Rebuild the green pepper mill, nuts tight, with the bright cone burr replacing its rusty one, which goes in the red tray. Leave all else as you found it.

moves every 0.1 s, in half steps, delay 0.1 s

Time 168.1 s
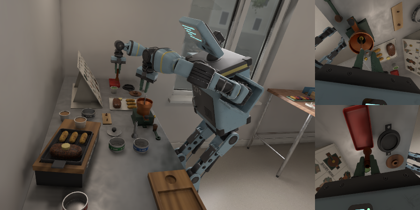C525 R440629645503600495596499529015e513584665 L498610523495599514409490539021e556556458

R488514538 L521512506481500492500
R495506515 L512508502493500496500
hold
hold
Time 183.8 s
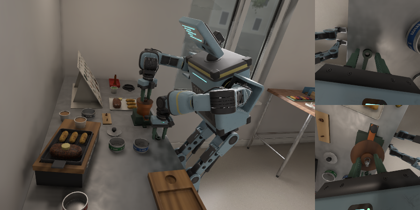C525 R503623524501600500569499572037e500575601 L527658482500600500404500473046e576571431

L500500500500500500460
L500500500500500500471
hold
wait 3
R500502500500500502519
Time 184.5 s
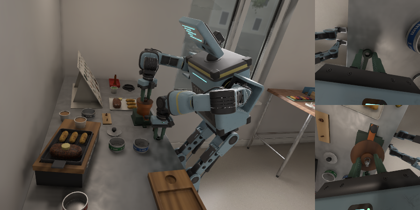C525 R503623524501600500569499572037e500575601 L527658482500600500404500473028e576571431

hold
R500500500500500500500
hold
hold
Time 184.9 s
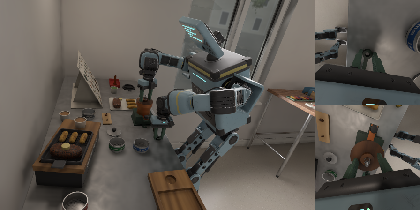C525 R503623524501600500569500572056e500575601 L527658482500600500404500473028e576571431

hold
L500496500
L500492500
R500494500 L500480500
R500484500 L500466500
R502468500 L500444502e510470500
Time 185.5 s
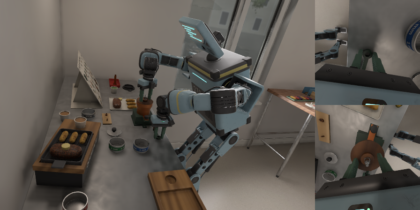C525 R503623524501600500569500572056e500575601 L527656482500600500404500473028e577570431

R502450500e505468497 L497422505e514456503
R502446513500496500486e504466511 L491404513500498500500e511452508
R501456535500490500500 L487398522e504452513
R501478566500478500500 L481400533500498500500e491452525
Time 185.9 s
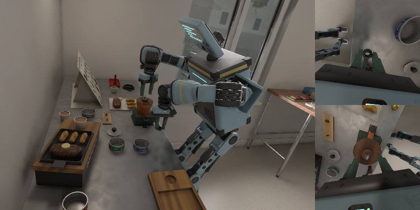C525 R503614525500600500568500573053e500570601 L526640483499600500404499473028e579561431

R504500593500460500500 L473406546500498500500e479456535
R505518607500448498500 L466414558500498500500e466458546
R505534609502444498500 L460426567500498500500e458460557
R504548603502442500500 L455438575500498500500
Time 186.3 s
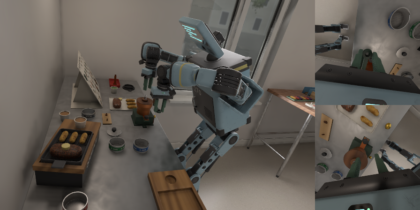C525 R504612543500600500546500589042e499571619 L521619492500600500404500472028e575552438

R503562596502442500500 L451454582500498500500
R503572586500442500500 L448468589
R503586576500444498500 L447486591500498500500
R503588558502450498500 L453504580e452502576
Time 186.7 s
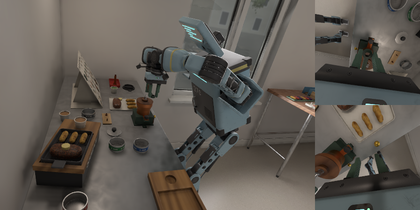C525 R505625564500600500504500600042e501580641 L510609510500600500404500471028e563546454

R503584535502460500500 L464524560502498502500
R503568517500474500500 L477534534
R501546506500488500500e505512507 L491534513
R500524502e502502502 L500526502500500500500
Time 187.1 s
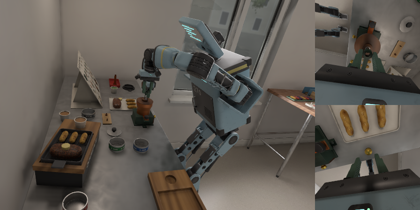C525 R505643573501600500474500597042e505589650 L502612524499600500405499469028e555549467

L500518500
R500502500500500500500 L500512500
hold
hold
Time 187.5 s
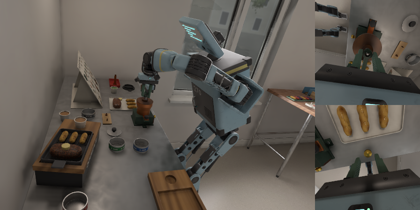C525 R505646573500600500472500596042e505590651 L502617525499600500405500469028e554551468

hold
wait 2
L500502500
L500506500
L500510500
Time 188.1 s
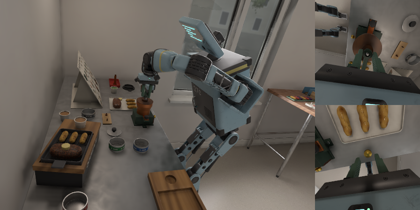C525 R505646573500600500472500596042e505590650 L502617524499600500405500469028e554551467

hold
L500502500
hold
hold
R502506500 L500504500
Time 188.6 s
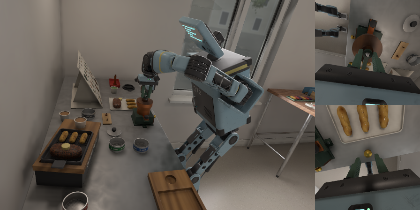C525 R505646573500600500472500596042e505590650 L502619524500600500405500469028e553551467

R502512502 L500508500
R502524502 L500510500
R502532502 L500508500
R502536502 L500506500
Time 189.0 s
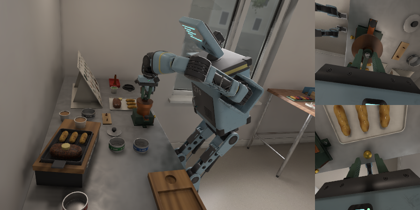C525 R505650574500600500472500596042e505591651 L502620524499600500405499469028e553552467

R500534502
R500528500
R500520500
R500510500
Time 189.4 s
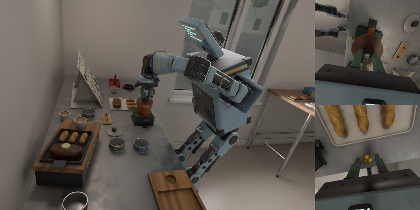C525 R505657574500600500473500596042e506595651 L502621524499600500405499469028e553552467

hold
hold
R500500500500498500460
R500500500500498500460
R500500500500500500461
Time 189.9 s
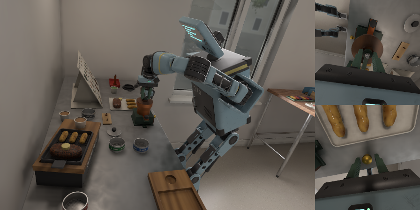C525 R505658574500600500472500596039e506595651 L502621524499600500405499469028e553552467

hold
hold
hold
L500502500500500500517
L500500500
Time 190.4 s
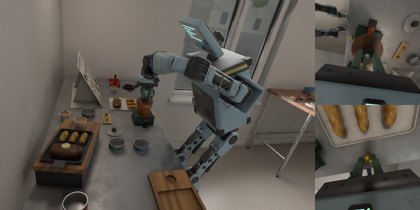C525 R505658574500600500472500596026e506595651 L502621524499600500405499469028e553552467

hold
hold
hold
hold
R500496500
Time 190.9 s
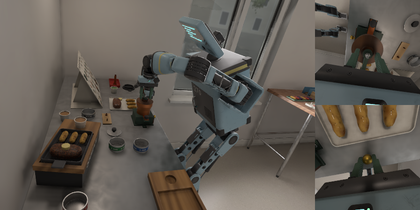C525 R505658574500600500472500596026e506595651 L502621524499600500405499469045e553552467

R500490500
R500480500 L500496500
R500468500 L500488500
R499444496500498500500 L500478500
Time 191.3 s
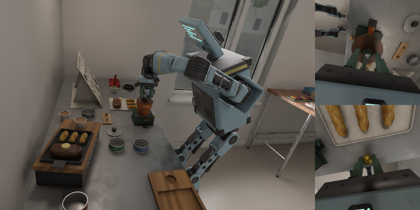C525 R505655574500600500472500596026e506594651 L502620524499600500405500469045e553552467

R500418492500490500500 L500466500
R499402485500480500500 L506458489
R499396475500472500500e487446473 L516458469
R500394461502466500500e482444456 L528466440
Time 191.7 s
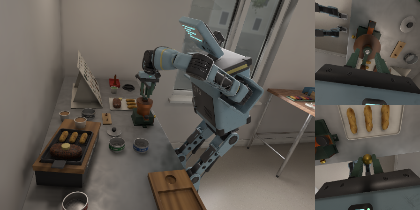C525 R505636572500600500462500592026e505587650 L503613523499600500405499469045e555549466

R498398449502464500500e481448441 L539474416
R496408436500462500500e483452429 L546482401e563488419
R496418426500462500500 L549486396e569494418
R496430416500464500500 L551490396e573504421
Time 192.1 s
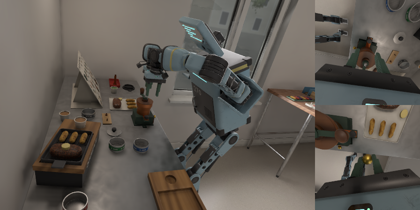C525 R505615560500600500437500578026e501576638 L512607504499600500405499469045e565546452

R494442405500464500500e497446404 L551496396e576508427
R494460397500464500500e504450399 L549498396
R495478393500464502500e507476395 L549496398
R494508405500468502500e507502405 L548500403
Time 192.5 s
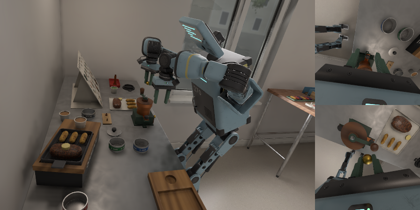C525 R504604538501600501418500558026e500565616 L523606481499600500405499469045e582547435

R494534425500478502500e506516430 L542500414
R497544455500486502500e504518460 L531500435
R498538479e500520482 L520498459
R497524495498498500500e498510498 L510500480
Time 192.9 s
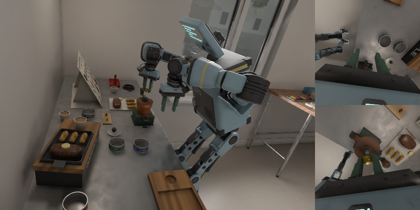C525 R503610524499600501410499544026e501567600 L531605464499600500405499469045e597552426

Re498510502 L506504491
R500496500 L498496498500500500500
hold
hold
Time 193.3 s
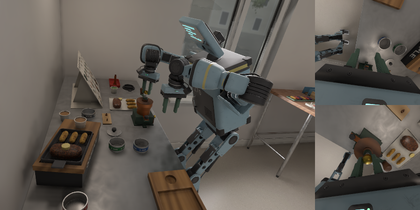C525 R503612524500600501410500544026e501569600 L532606462499600500405499469045e600553424

R500502500
R500508502
R500512502
R498512500
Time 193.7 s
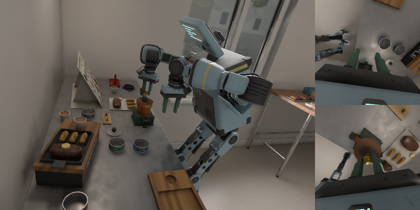C525 R503614524500600501410500544026e501569600 L532606462499600500405500469045e600553424

R498512500
R500510500
R502506500
R502502502
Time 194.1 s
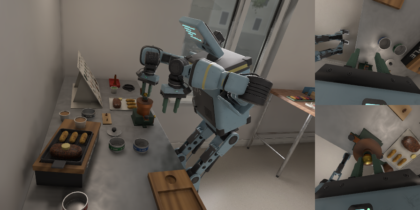C525 R503616524500600500410500544026e500571600 L531606462499600500405499469045e600553424

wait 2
R502502502500546500500
R502502502500592500500
R502502502500610500500
R502502502498610500500e501486504
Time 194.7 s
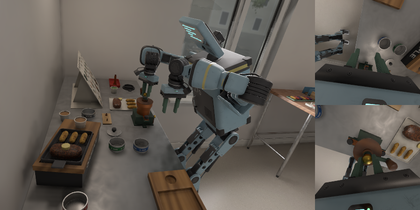C525 R503616524500600500430500571026e501570600 L532606462499600500405500469045e600553424

R502502502498610500500
R500502502500612498500
R500502502498612498500
R499502504498610500500
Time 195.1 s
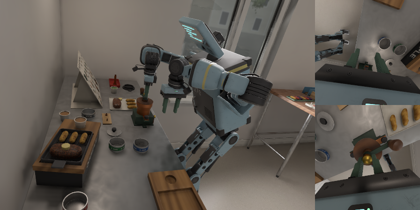C525 R503616524500600500505499600026e501568600 L532606462499600500405499469045e600553424

R499502504500612500500
R499502504500612500500e503484507
R501502504498612500500
R501502504498612500500
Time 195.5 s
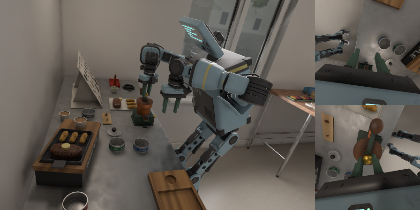C525 R503616523500600500577500564026e501566601 L532606462499600500405499469045e600553424

R501502506500612500500
R501502506500610500500e504482501
R501502506500610500500
R501502506500612498500 L502500502
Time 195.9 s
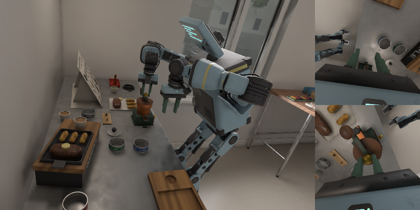C525 R503616523500600499599500486026e502563601 L531606462499600500405500469045e600553424

R503502507500612498500
R503502505500610500500e508476502
R503502505500610498500
R503502505498612498500
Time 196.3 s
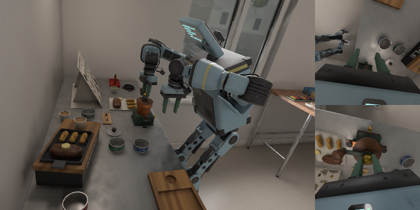C525 R503616523499600499556500417026e503559601 L532606462499600500405500469045e600553424

R503502505498612498500
R503500505500610498500
R503500505500610498500e511474498
R501500504498612500500
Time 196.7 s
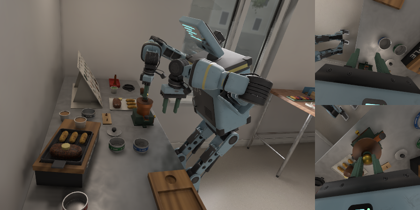C525 R503616524499600500477500403026e504555601 L532606462499600500405500469045e600553424

R502500502498612500500
R502500502498602500500
R502500502500564500500
R502500502500524500500
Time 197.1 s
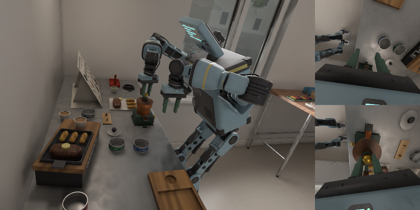C525 R503616524500600500414500450026e507550600 L532606462499600500405499469045e600553424

hold
hold
R502500502500500500510
hold
